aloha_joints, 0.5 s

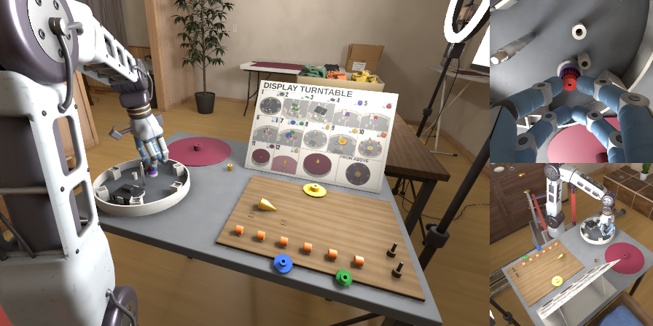R joints -40 2 110 -8 63 -35, 650 261 810, 15 -4 -99, 20 98 -1, 12, tips 18 -15 146, 18 13 146, -18 6 146, -18 -6 146. Torso joints 62. Base. Camera 246 -306 1168, 75 47 -48, 55 -83 5
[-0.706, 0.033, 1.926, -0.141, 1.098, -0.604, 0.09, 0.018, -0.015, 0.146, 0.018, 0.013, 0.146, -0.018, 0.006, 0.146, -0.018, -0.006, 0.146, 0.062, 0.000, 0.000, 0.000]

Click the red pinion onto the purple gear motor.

[-0.682, 0.008, 1.900, -0.134, 1.145, -0.646, 0.18, 0.018, -0.022, 0.147, 0.018, 0.019, 0.146, -0.018, 0.016, 0.146, -0.018, -0.016, 0.146, 0.062, 0.000, 0.000, 0.000]
